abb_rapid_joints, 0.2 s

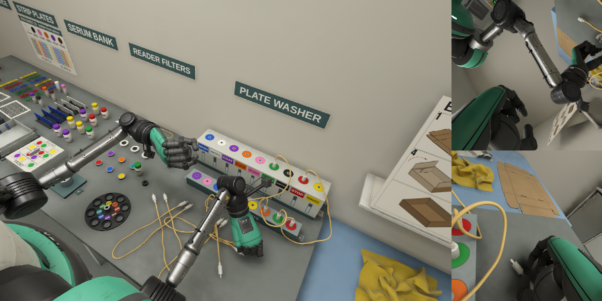R joints 21 -14 0 82 -49 -115 121, 441 -241 10, 13 -8 -99, -61 -79 -2, 6, tips 17 32 107, 18 62 108, 6 44 74, -10 40 66, -21 39 59. L joints 25 20 -23 98 114 -68 -162, 462 -37 279, 54 -84 10, 84 54 0, 6, tips 17 -32 106, 18 -62 108, 6 -44 74, -10 -40 66, -21 -39 59. Torso joints 353. Base. Camera 77 -306 754, 63 32 -70, 51 -86 7
T_ROB_R: MoveAbsJ [21.0,-14.0,0.4,81.7,-49.5,-115.3,120.9], vmax, fine, tool0;
T_ROB_R: g_MoveTo 6.5;
T_ROB_R: Set_thumb [17.4,31.5,106.7];
T_ROB_R: Set_index [18.0,62.2,107.6];
T_ROB_R: Set_middle [6.5,43.8,74.0];
T_ROB_R: Set_ring [-9.7,40.1,66.1];
T_ROB_R: Set_little [-21.4,38.9,59.4];
T_ROB_L: MoveAbsJ [25.0,19.8,-22.7,98.2,114.4,-68.1,-162.2], vmax, fine, tool0;
T_ROB_L: g_MoveTo 5.9;
T_ROB_L: Set_thumb [17.5,-31.8,106.1];
T_ROB_L: Set_index [17.9,-61.9,107.6];
T_ROB_L: Set_middle [6.3,-43.6,74.1];
T_ROB_L: Set_ring [-9.8,-39.9,66.3];
T_ROB_L: Set_little [-21.5,-38.7,59.4];
Set_torso [352.8];
Set_base [0.0,0.0,0.0];

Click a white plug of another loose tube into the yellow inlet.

T_ROB_R: MoveAbsJ [20.4,-14.3,0.4,81.1,-49.4,-114.5,121.8], vmax, fine, tool0;
T_ROB_R: g_MoveTo 6.0;
T_ROB_R: Set_thumb [17.4,32.0,106.9];
T_ROB_R: Set_index [18.0,61.7,107.9];
T_ROB_R: Set_middle [6.5,43.9,74.2];
T_ROB_R: Set_ring [-9.8,40.1,66.2];
T_ROB_R: Set_little [-20.7,39.0,59.4];
T_ROB_L: Set_thumb [17.5,-31.7,106.2];
T_ROB_L: Set_index [18.2,-62.0,107.5];
T_ROB_L: Set_middle [5.7,-43.6,73.9];
T_ROB_L: Set_ring [-9.9,-39.5,66.1];
T_ROB_L: Set_little [-21.3,-38.6,59.4];
Set_base [0.1,-0.1,0.0];
